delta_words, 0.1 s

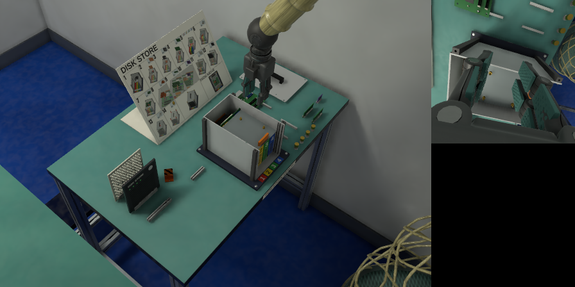R 129 970 1011, -1 100 1, 77 1 -64, 42. Base. Camera 1187, 0 77 64, 100 0 0

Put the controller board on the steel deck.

R left 11 down 3 away 51 tipaway 0 B500500500
